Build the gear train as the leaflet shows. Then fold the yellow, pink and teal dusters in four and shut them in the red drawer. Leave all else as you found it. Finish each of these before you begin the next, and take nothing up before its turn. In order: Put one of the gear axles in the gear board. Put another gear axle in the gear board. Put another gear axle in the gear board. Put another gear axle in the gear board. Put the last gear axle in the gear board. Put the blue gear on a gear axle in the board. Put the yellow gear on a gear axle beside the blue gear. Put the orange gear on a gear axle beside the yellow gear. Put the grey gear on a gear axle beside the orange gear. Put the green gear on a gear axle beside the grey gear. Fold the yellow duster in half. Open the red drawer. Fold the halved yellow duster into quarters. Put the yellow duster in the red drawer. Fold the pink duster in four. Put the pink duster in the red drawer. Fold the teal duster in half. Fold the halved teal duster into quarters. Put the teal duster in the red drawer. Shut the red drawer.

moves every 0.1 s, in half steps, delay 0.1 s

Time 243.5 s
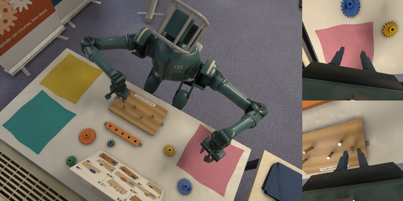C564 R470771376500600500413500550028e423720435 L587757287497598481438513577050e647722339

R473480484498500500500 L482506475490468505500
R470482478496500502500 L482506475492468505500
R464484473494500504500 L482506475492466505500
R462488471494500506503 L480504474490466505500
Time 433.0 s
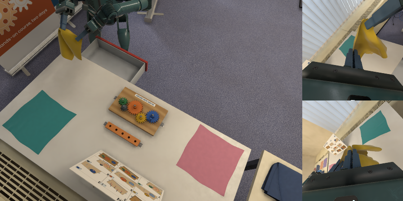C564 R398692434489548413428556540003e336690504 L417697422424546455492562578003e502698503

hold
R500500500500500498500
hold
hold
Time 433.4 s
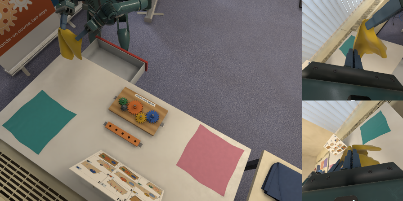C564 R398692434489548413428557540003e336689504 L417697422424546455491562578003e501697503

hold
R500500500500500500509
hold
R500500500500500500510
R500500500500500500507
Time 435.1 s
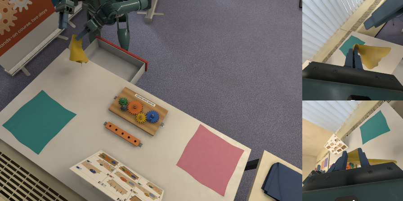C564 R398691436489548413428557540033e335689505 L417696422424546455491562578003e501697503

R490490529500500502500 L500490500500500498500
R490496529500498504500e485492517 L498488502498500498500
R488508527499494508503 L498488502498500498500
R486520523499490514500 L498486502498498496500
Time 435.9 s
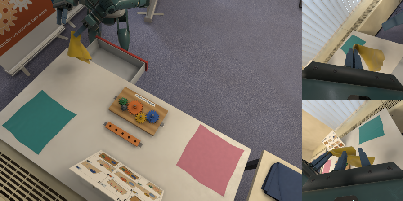C564 R393695446492546412417547532036e326691510 L416691423427549453494564576003e498694504

R487550515500480524500 L496482506495496492500
R487548515500480524500 L496482506497498492500
R487550515498478526504 L496482506497498492500
R485550515498480526500e467522517 L496482504497498492500
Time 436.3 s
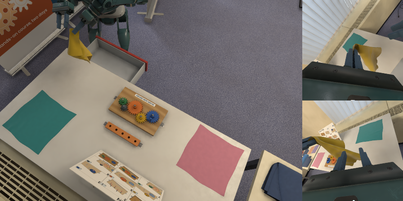C564 R390706450498544410407531518039e319696512 L415687424431552450496567574003e495690506

R487550517500480524500e468520520 L498482506497498492500
R489548517500480524500e468522520 L498482506497498492500
R487548515498480524503 L498484506497498492500
R487542511498482520500 L496484504496498494500
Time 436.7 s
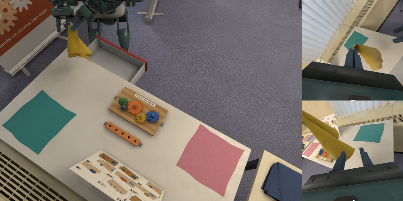C564 R387716453503544410401514503043e312701516 L415683425435555448499569573003e492686507

R491534509499486516500 L498488502496498496500
R495524508501492512500 L498492502496498496500
R498514504501496508500
R498506502500498502500
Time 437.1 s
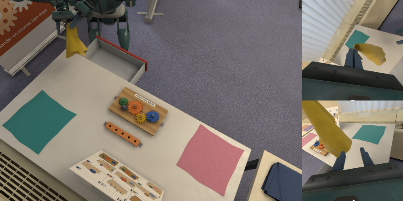C564 R385724455507543410400501492046e307706519 L414681426438556445501571571003e490684508

L500500500
hold
hold
hold
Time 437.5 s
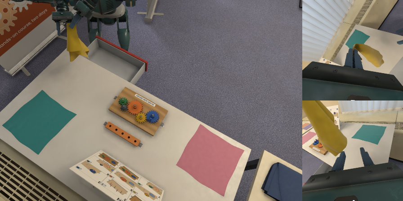C564 R385725456508543410400500491046e307706519 L414681426438556445501571571003e489684508

hold
hold
hold
hold
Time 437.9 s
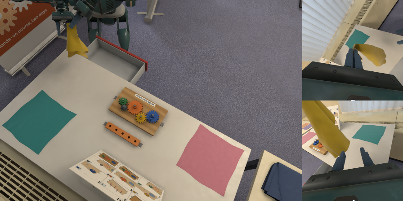C564 R385725456508543410400500491046e307706519 L414680426438556445501571571003e489684508

hold
hold
hold
hold
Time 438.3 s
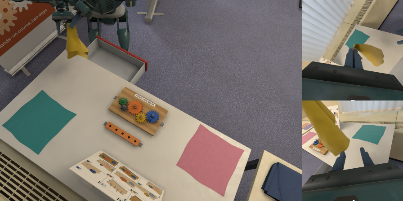C564 R385725456508543410400500491046e307706519 L414681426438556445501571571003e489684508

hold
hold
hold
hold
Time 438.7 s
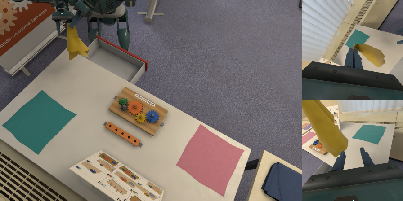C564 R385725456508543410400500491046e307706519 L414681426438556445501571571003e489684508

hold
hold
hold
hold
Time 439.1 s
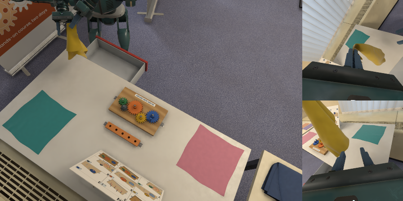C564 R385725456508543410400500491046e307706519 L414681426438556445501571571003e489684508

hold
hold
hold
hold
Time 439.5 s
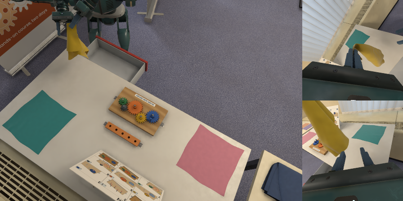C564 R385725456508543410400500491046e307706519 L414681426438556445501571571003e489684508

hold
hold
hold
hold
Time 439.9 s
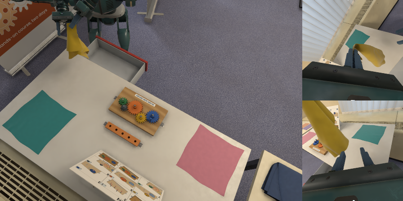C564 R385725456508543410400500491046e307706519 L414681426438556445501571571003e489684508

hold
hold
hold
hold
hold
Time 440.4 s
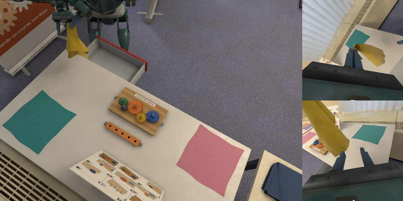C564 R385725456508543410400500491046e307706519 L414681426438556445501571571003e489684508

hold
hold
hold
hold
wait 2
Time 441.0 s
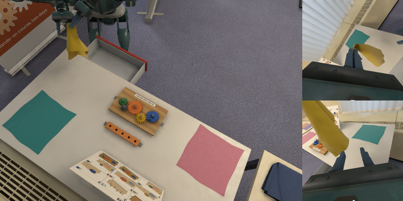C564 R385725456508543410400500491046e307706519 L414681426438556445501571571003e489684508

hold
hold
hold
hold
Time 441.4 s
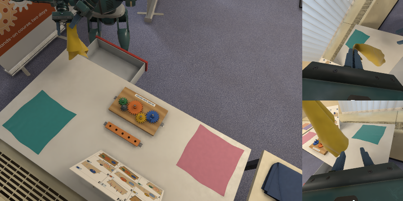C564 R385725456508543410400500491046e307706519 L414681426438556445501571571003e489684508

hold
hold
hold
hold
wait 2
